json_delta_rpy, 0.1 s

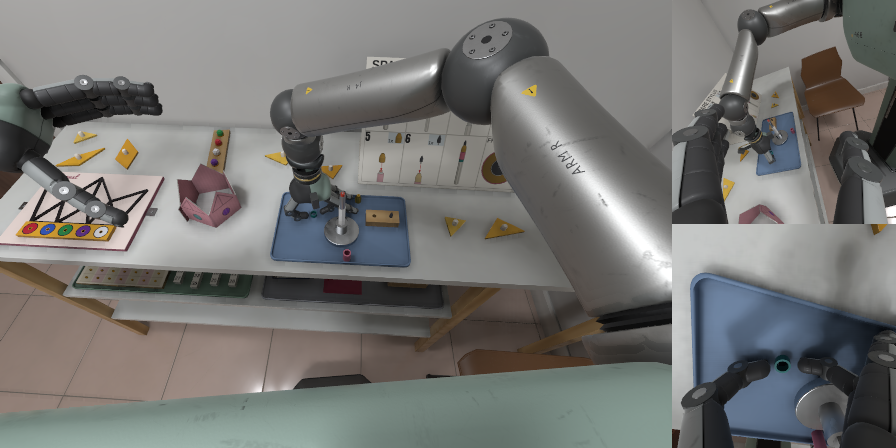R 562 20 5, 1 -4 -100, 21 -98 4, 28, tips 0 -23 129, 23 99 132, 0 22 131, -23 99 132. L 405 224 362, -4 -93 -36, -90 19 -40, 126, tips 0 76 145, 23 -74 147, 0 -74 147, -23 -74 147. Camera 126 -2 604, 56 -4 -83, -7 -100 0

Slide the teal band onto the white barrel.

{"right": {"grip": 0.16, "thumb": {"thumb_x": 0.0, "thumb_y": 2.0, "thumb_z": -1.0}, "index": {"index_x": 0.0, "index_y": -2.0, "index_z": 1.9}, "middle": {"middle_x": 0.0, "middle_y": -3.1, "middle_z": -1.0}, "ring": {"ring_x": 0.0, "ring_y": -2.0, "ring_z": 1.9}}}
